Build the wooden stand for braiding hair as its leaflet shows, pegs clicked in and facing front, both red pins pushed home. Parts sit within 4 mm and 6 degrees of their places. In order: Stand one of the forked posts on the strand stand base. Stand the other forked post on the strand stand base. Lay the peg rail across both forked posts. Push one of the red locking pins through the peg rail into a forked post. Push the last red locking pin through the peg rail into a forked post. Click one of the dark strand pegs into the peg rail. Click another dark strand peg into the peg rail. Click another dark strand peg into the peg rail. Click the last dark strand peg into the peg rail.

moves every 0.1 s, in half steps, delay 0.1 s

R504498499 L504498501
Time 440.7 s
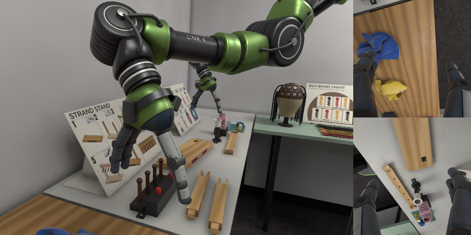C514 R535553519500600500422500563126t500425646i512574647m488574647e603472511 L487543336500600500578500437126t500575645i512426647m488426647e551485384

B502497502
B507489509
B513478517
B520468525
B526460531
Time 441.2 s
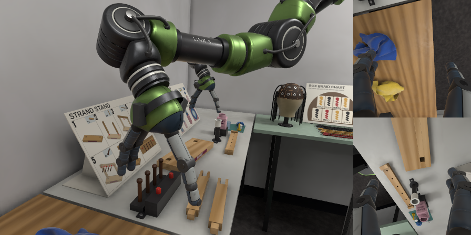C514 R534552521500600501420500560126t500425646i512574647m488574647e602472515 L491544336500600501580500440126t500575645i512426647m488426647e554485387

B530453537
B533449540
B534447542
L502500494 B534447542
B533449541
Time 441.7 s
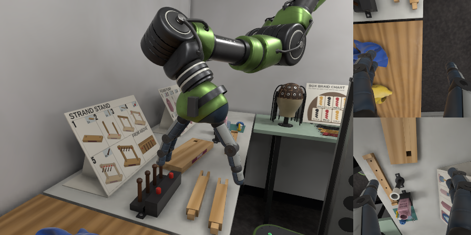C514 R525553536500600500412500548126t500425646i512574647m488574647e594472538 L511543347500600500588500452126t500575645i512426647m488426647e564485404

B530454537
B526460532
B520468525
B514478517
B507489509
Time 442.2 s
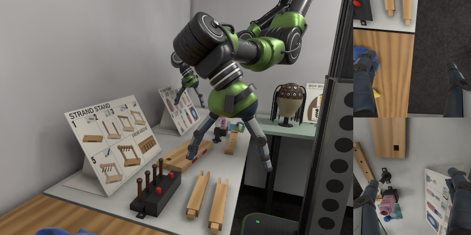C514 R516553547500600500407500537126t500425646i512574647m488574647e583472558 L525543357500600500593500463126t500575645i512426647m488426647e572485422

hold
hold
hold
hold
hold
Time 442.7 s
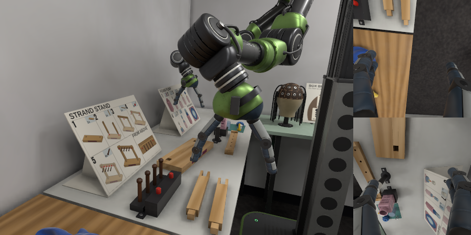C514 R516552545500600500407500536126t500425646i512574647m488574647e583472559 L526544355500600501593500464126t500575645i512426647m488426647e572485422

hold
hold
hold
hold
Rt500505500i500495500m500495500 L502510509499500502500t500495500i500505500m500505500
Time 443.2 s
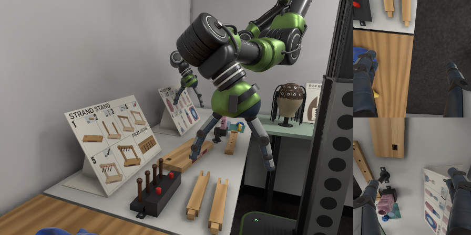C514 R516553546500600500407500536126t500425646i512574647m488574647e582472559 L526543356500600500593500464126t500575645i512426647m488426647e572485422

Rt500512500i500488500m500488500 L500522523497500503500t500488500i500512500m500512500
L497544547493502502500t500488500i500512500m500512500
R503498505t500511499i500490499m500490499 L495564569491500504500t500489500i500511500m500511500
Rt500511500i500489500m500489500 L490582595489498503500t500489500i500511500m500511500
Rt500511500i500489500m500489500 L488592615488496505500t500489500i500511500m500511500
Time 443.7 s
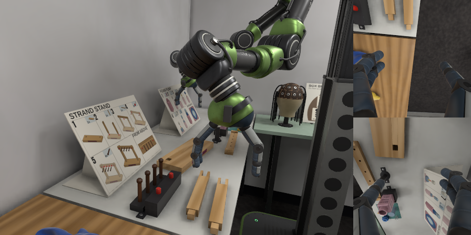C514 R516553546500600500407500536103t500439646i512559647m488559647e582472559 L525551364499600496593500464103t500561646i512441647m488441647e574489427

Rt500512500i500488500m500488500 L488594630488496505500t500489500i500511500m500511500
Rt500507500i500496500m500496500 L492590639489494503500t500489500i500511500m500511500
Rt500507500i500495500m500495500 L494586644489494503500t500489500i500511500m500511500
Rt500502500 L497582649489492503500t500497500i500502500m500502500
Rt500503500i500495500m500495500 L499580649488492505500t500488498i500509499m500509499
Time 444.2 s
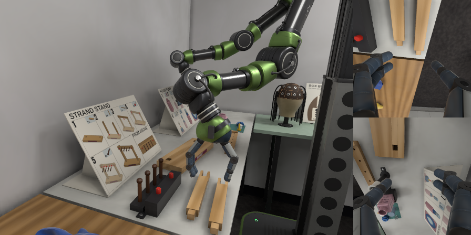C514 R516553546500600500407500536077t500453646i512547647m488547647e582472559 L522572394497599487595499468069t500544646i512457647m488457647e582498446

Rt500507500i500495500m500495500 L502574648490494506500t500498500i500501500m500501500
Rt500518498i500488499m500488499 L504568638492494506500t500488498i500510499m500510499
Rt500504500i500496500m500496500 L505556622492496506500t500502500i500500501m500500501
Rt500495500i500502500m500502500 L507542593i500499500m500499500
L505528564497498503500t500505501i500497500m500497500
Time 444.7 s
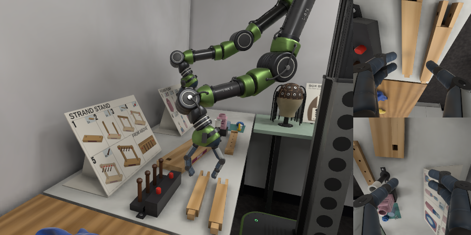C514 R516553546500600500407500536058t500464645i512539646m488539646e582472559 L522585420495598479596499472057t500537645i512463647m488463647e586500455

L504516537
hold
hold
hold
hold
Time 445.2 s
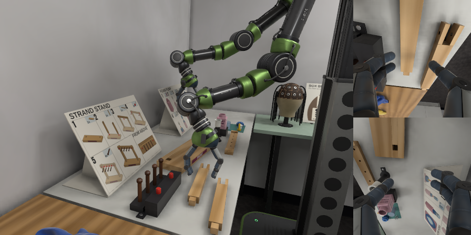C514 R516553546500600500407500536070t500456645i512543647m488543647e582472559 L522588426494597478596500472063t500541646i512461647m488461647e587501457

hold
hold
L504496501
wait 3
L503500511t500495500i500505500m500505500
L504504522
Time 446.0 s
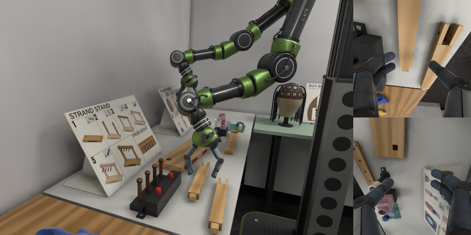C514 R516553546500600500407500536070t500456645i512543647m488543647e582472559 L522588426494598479596500472063t500540646i512461647m488461647e588501457

L506510543t500495500i500505500m500505500
L510516561
L510522574499502502500t500489498i500508499m500508499
L511528578t500496500i500503500m500503500
L510532567t500501500i500500501m500500501
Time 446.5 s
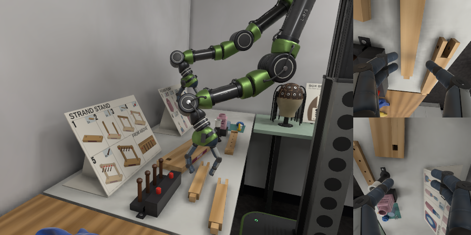C514 R516553546500600500407500536070t500456645i512543647m488543647e582472559 L523591436493597478596500472045t500531645i512469646m488469646e589501460

L509534550i500498501m500498501
L505532526i500498500m500498500
L501530511
L501522502
L502514499
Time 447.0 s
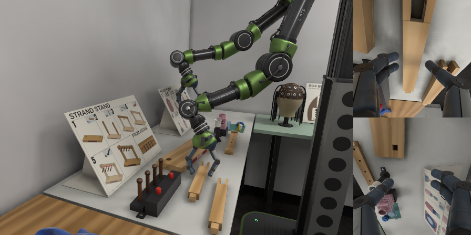C514 R516553546500600500407500536070t500456645i512543647m488543647e582472559 L524598444493597478596500471050t500534645i512467647m488467647e586500462

L502506499500500500500
hold
hold
hold
Lt500496500i500504500m500504500
Lt500495500i500505500m500505500
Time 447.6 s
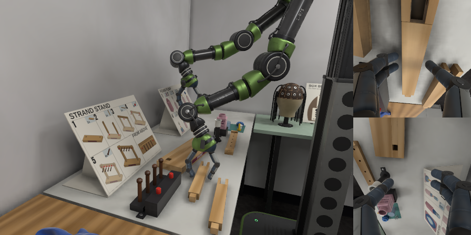C514 R516553546500600500407500536070t500456645i512543647m488543647e582472559 L524600444493597478596500471050t500534645i512467647m488467647e584500461

Li500505500m500505500
Lt500495500i500505500m500505500
Lt500495500i500505500m500505500
Lt500495500i500505500m500505500
Lt500495500i500505500m500505500
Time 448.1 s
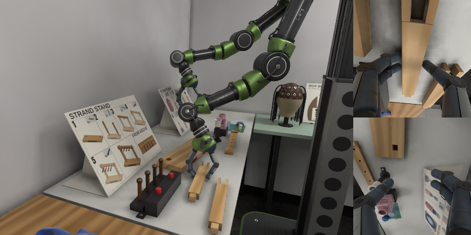C514 R516553546500600500407500536070t500456645i512543647m488543647e582472559 L524600444493597478596500471035t500526645i512474647m488474647e584500461

Lt500499500i500501500m500501500
Lt500491497i500507498m500507498
Lt500481493i500515495m500515495
Lt500475489i500520493m500520493
hold
Li500521493m500521493
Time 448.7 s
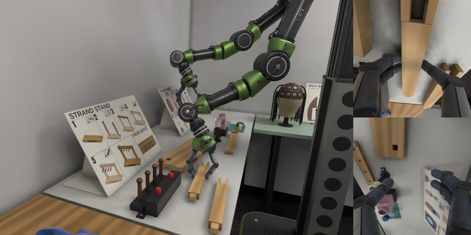C514 R516553546500600500407500536070t500456645i512543647m488543647e582472559 L524600444493597478596500471030t500523644i512476646m488476646e584500461

Lt500477491
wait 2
R495496505501502504500 L502492501
R481494507499504510500 L502484501
R460484516501506519500 L502472501
R442472523501510525500 L504458501
R424454534501512534500 L502446501496506501500
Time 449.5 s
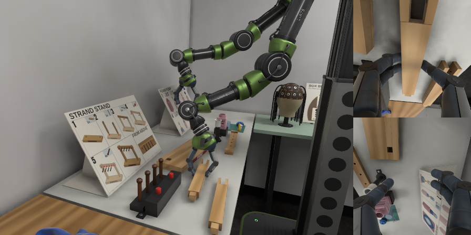C514 R510551548492600501408492539071t500456645i512543647m488543647e582471560 L523596444493597478596500471030t500523644i512476646m488476646e587501461

R413436542499512539500 L501438498492514500500
R411418550499512541500 L497436497484528499500
R416404555498512543500 L495440495475540499500
R422396557500512544500 L491442495468554497500
R430392557501510542500 L486444498462564493500
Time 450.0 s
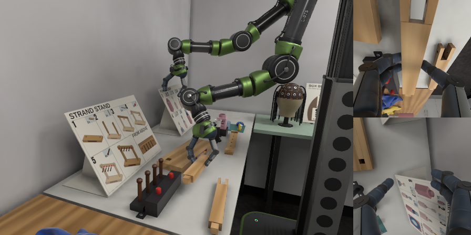C514 R492536556467594502417470546071t500456645i512543647m488543647e582472564 L523585443489595471590497456030t500523644i512476646m488476646e593502462

R440400551500510537500 L482444503458570486500
R450412544501508534500 L479444509458572480500
R466434532501506525500 L475448514460572474500
R479452523501504519500 L472452519461570470500
R490472514 L471458523462568464500
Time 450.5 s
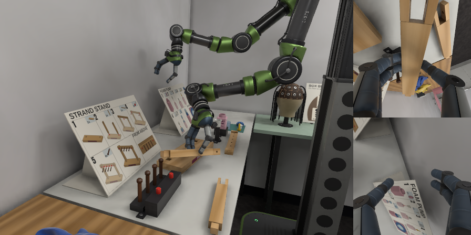C514 R480517566445583505430451551071t500456645i512543647m488543647e584474568 L517573444481585452551466421030t500523644i512476646m488476646e599503465

L468462526465568461500
L467468528467566455500
L465470529468564453500
L464474531466562451500
L464474533466560451500
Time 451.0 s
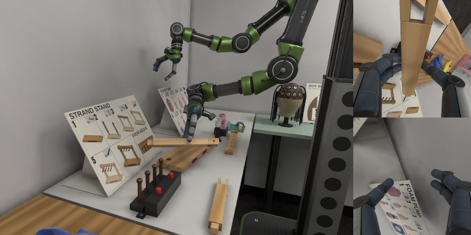C514 R479516567443582505431449551071t500456645i512543647m488543647e584474568 L510567449482579441496439421030t500523644i512476646m488476646e597503468

L464474533465560448500
L465476534465558448500
L467476534463556448500
L471476535461556447500
L473474536458556449500
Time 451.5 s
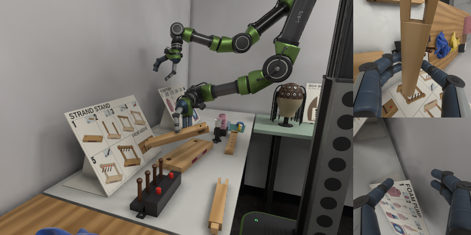C514 R479516567443582505431449551071t500456645i512543647m488543647e584474568 L502562456483568429443434451030t500523644i512476646m488476646e594502471

L475476537457554448500
L478478535454554450500
L481480536454552451500
L485484537450552455500
L487488538450552457500
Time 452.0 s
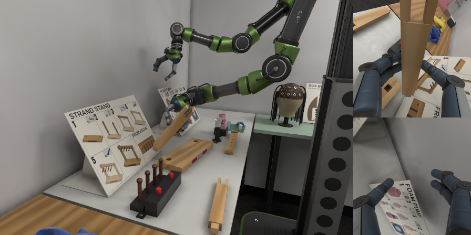C514 R479516567443582505431449551071t500456645i512543647m488543647e584474568 L497558462477552418413451494030t500523644i512476646m488476646e595502471

L489492538447552458500
L490496537447552458500
L493500533450546463500t500478492
L496502528455540468500
L498502522465532478500
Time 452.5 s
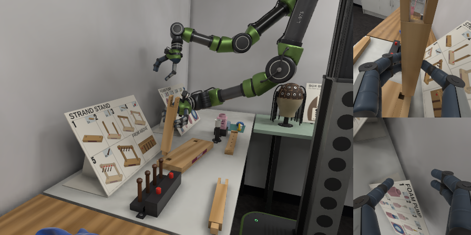C514 R479516567443582505431449551071t500456645i512543647m488543647e584474568 L494557470457528414410488541030t500523644i512476646m488476646e599503470

L499502516475522485500
hold
L501498504495506496500
L502498501
hold
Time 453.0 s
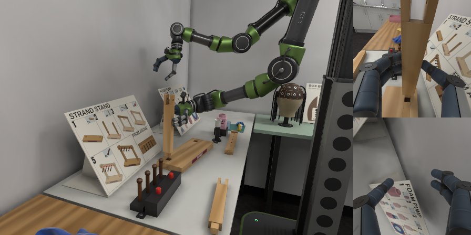C514 R479516567443582505431449551071t500456645i512543647m488543647e584474568 L493557472450522416414500551030t500523644i512476646m488476646e601503470

hold
hold
hold
R504498501
R506496502
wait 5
L503500503500498500500
L503504503
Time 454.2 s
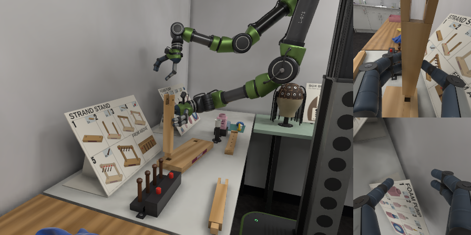C514 R479516567443582505431449551071t500456645i512543647m488543647e584474568 L493557472450522416414500551030t500523644i512476646m488476646e601503470

L505506505500496500500
L505508505
L504508507500496500500
L505510505500496500500
L505510505500496500500
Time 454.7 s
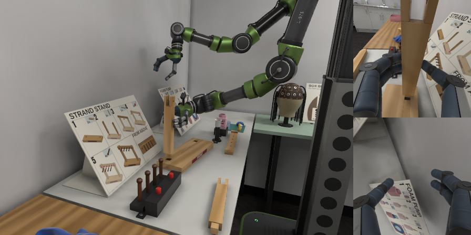C514 R479516567443582505431449551071t500456645i512543647m488543647e584474568 L494559473452522415413500549030t500523644i512476646m488476646e598503472

L505512504
L503512503
L502510501
L502510501
L502510501
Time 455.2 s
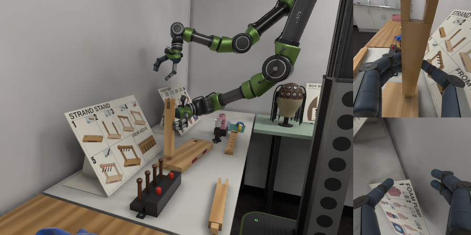C514 R479516567443582505431449551071t500456645i512543647m488543647e584474568 L494562474453522414412500548030t500523644i512476646m488476646e596502473

L502512501
L504512501
L504512501
L504510501
L502510501
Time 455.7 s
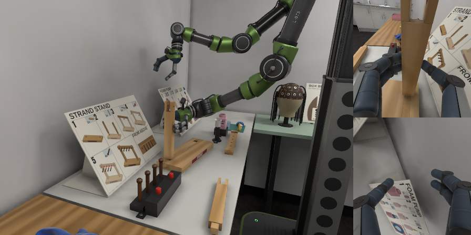C514 R479516567443582505431449551071t500456645i512543647m488543647e584474568 L494564474453522414412500548030t500523644i512476646m488476646e595502474

L502508501
hold
L502502501
hold
hold
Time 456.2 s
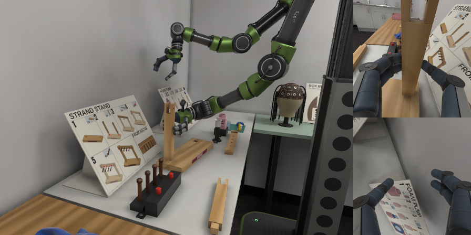C514 R479516567443582505431449551071t500456645i512543647m488543647e584474568 L494566474453522414412500548030t500523644i512476646m488476646e593501475

hold
L502500499499500498500t500489497i500511497m500511497
Lt500499500i500501500m500501500
Lt500501500i500499500m500498500
L504500499502500501500t500502500i500497500m500497500
L504500501t500503500i500497500m500496500
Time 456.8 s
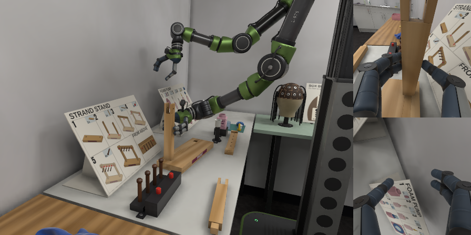C514 R479516567443582505431449551071t500456645i512543647m488543647e584474568 L494566474454522414412501548034t500526645i512474647m488474647e593501475

L505498504t500508500i500492500m500493500
L509494511t500517500i500485500m500485500
L515492521t500518501i500483500m500483500
L526490532501496502500
L538488542506492508500
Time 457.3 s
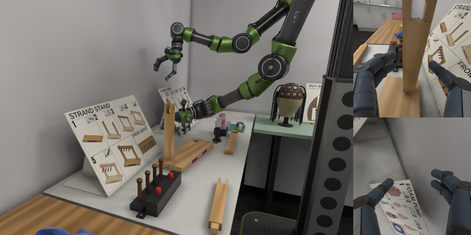C514 R479516567443582505431449551071t500456645i512543647m488543647e584474568 L496566477454523414412500547070t500544646i512457647m488457647e594501476

L553490540515484515500
L566492531523474523500m500499500
L578498510532462534500
L582504490538452542500
L579510470543446547500
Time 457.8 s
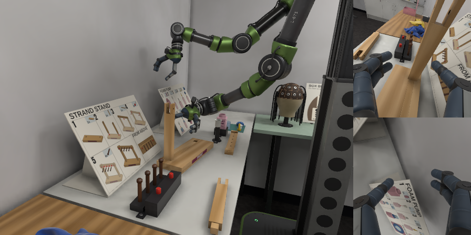C514 R479516567443582505431449551071t500456645i512543647m488543647e584474568 L507565482464529411407481532074t500546646i512455647m488455647e596501478

L571512456544442550500
L560514444542438551500
L548516435539436553500
L539516428537436552500
L532518424535436554500
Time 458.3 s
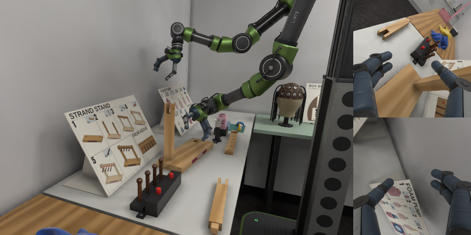C514 R479516567443582505431449551071t500456645i512543647m488543647e584474568 L522569470489550414421443477074t500546646i512455647m488454647e596502477

L529518421533436553500
L527520418533434553500
L525520418531434552500
L524522417528434554500
L520522421526432553500
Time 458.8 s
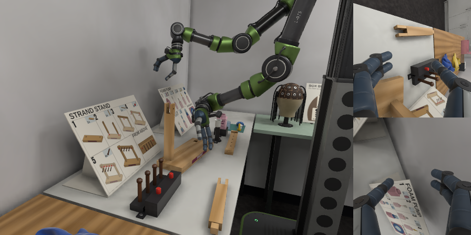C514 R479516567443582505431449551071t500456645i512543647m488543647e584474568 L527573455504567426462432437074t500546646i512455647m488454647e596502472

L520524421525432553500
L520524422525432553500
L520524422522432554500
L522524423522432554500
L521524425520432554500
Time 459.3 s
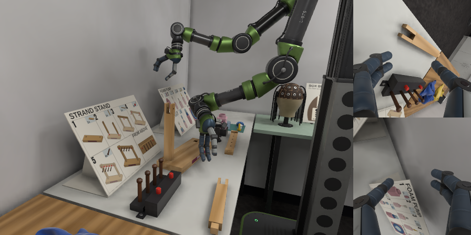C514 R479516567443582505431449551071t500456645i512543647m488543647e584474568 L531580438507583444529445422074t500546646i512455647m488454647e597503465

L521522427520430554500
L521522427519430551500
L522522429519430551500
L521522433517432551500
L519520439514436548500
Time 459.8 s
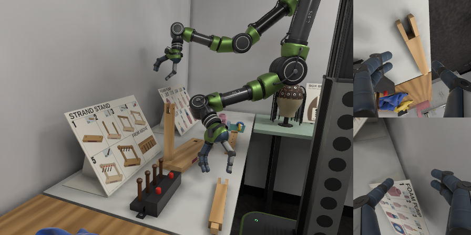C514 R479516567443582505431449551071t500456645i512543647m488543647e584474568 L535585423498591458580476444074t500546646i512455647m488454647e601504461

L519516447511442543500
L515512461509456534500
L512508474506470523500
L508504488502484513500
hold
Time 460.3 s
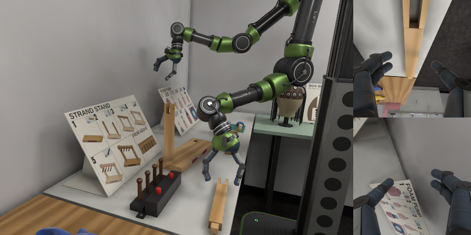C514 R479516567443582505431449551071t500456645i512543647m488543647e584474568 L537588415490592462595498470074t500546646i512455647m488454647e604504460

L502498499
hold
L502498501500500500500
hold
L502502499t500496500i500505500m500505500
L501510496
L498522491502500501500t500496500
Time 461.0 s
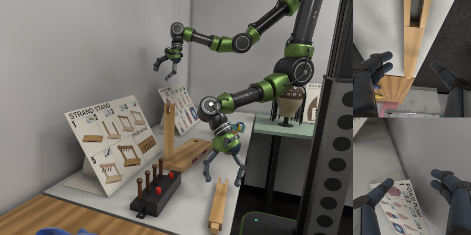C514 R479516567443582505431449551071t500456645i512543647m488543647e584474568 L537589414489592462596500471069t500544646i512458647m488458647e604504459

L496536486t500496500i500505500m500505500
L495544482t500495500i500505500m500505500
L495546482i500505500m500505500
L496538486t500495500i500505500m500505500
L496526491t500495500i500505500m500505500
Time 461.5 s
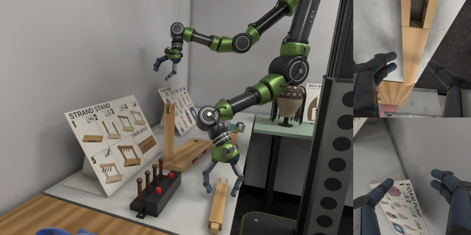C514 R479516567443582505431449551071t500456645i512543647m488543647e584474568 L536597411489592463596500472058t500538646i512464647m488463647e599503458

L500514494t500495500i500505500m500505500
Lt500494500i500505500m500505500
Lt500494500i500505500m500505500
L504500501t500494500i500506500m500505500
Lt500494500i500506500m500506500
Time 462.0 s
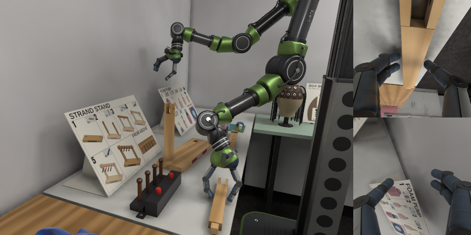C514 R479516567443582505431449551071t500456645i512543647m488543647e584474568 L535600410489592463596500472041t500529646i512471647m488471647e595502456

Lt500494500i500506500m500506500
Lt500494500i500506500m500506500
Lt500498500i500501500m500502500
Lt500489497i500508498m500507498
Lt500480492i500515495m500515495
Lt500473487i500521492m500521492
Lt500475488
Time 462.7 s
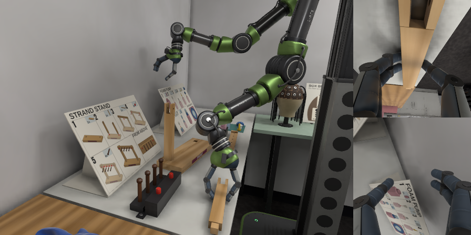C514 R479516567443582505431449551071t500456645i512543647m488543647e584474568 L536600410489592463596500471030t500523645i512476647m488476647e595502456

Lt500475489i500522492m500522492
hold
L502496501
L502490501
L502484501
L502470501
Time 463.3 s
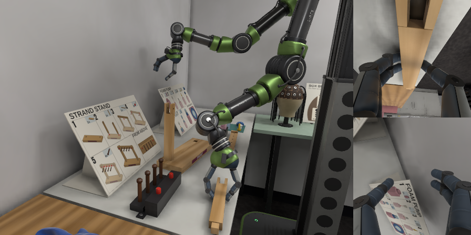C514 R479516567443582505431449551071t500456645i512543647m488543647e584474568 L535600410489592463596500471030t500522645i512476647m488476647e596502457

L502458501
L502446501
L504444501500500500500
L504452501
L502464501
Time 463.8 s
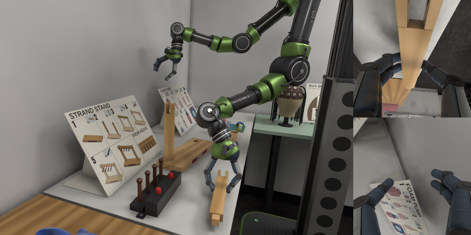C514 R479516567443582505431449551071t500456645i512543647m488543647e584474568 L536592410489592463596500471030t500522645i512476647m488476647e600503458

hold
hold
L501494502
hold
hold
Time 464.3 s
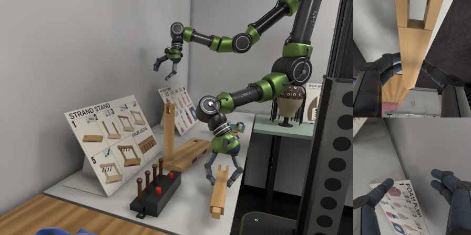C514 R479516567443582505431449551071t500456645i512543647m488543647e584474568 L535587410489592463596500471030t500522645i512476647m488476647e602504458

hold
L502494507499506496500
L504488516496514491500
L504480530492528483500
L504472543491542474500t500476491
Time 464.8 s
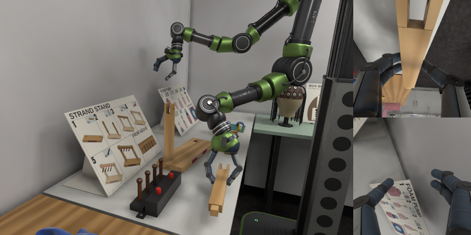C514 R479516567443582505431449551071t500456645i512543647m488543647e584474568 L536586412491592462593495465030t500522645i512476647m488476647e603504459

L504462559487556465500
L505456570484564460500
L505452578482570455500
L504452580482572455500
L506452583480572453500
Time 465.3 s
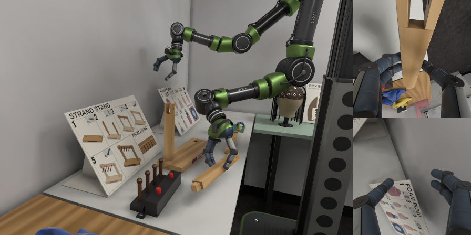C514 R479516567443582505431449551071t500456645i512543647m488543647e584474568 L536579425498590456568469433030t500523645i512476647m488476647e606504461

L507454585480570453500
L505454591481570451500
L505456593479570450500
L504458597479570450500
L503460601477568448500
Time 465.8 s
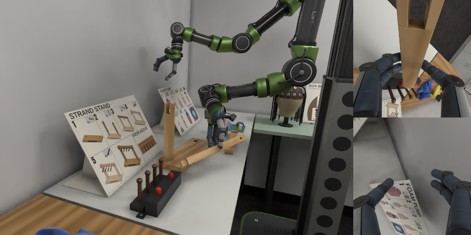C514 R479516567443582505431449551071t500456645i512543647m488543647e584474568 L537569443502582443512444418030t500523645i512476647m488476647e611504463

L501462606475566447500
L500464610475566447500
L496466615473566449500
L493468621473566449500
L489468626471566448500
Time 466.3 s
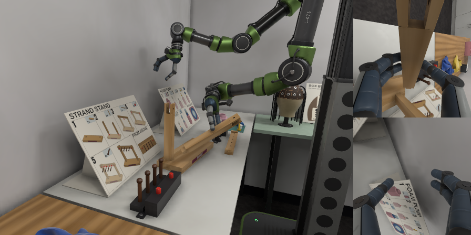C514 R479516567443582505431449551071t500456645i512543647m488543647e584474568 L536561467499568427448438442030t500523645i512476647m488476647e608504466

L486470629471566448500
L481476634471566450500
L478480635470566452500
L478486635470566452500
L480490636468566451500
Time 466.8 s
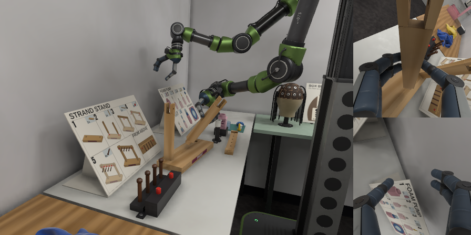C514 R479516567443582505431449551071t500456645i512543647m488543647e584474568 L532556492486554417413453484030t500523645i512476647m488476647e604503474

L481496634468568453500
L481500632467566455500
L483504620468562460500
L484506606472554465500
L488506580479542473500
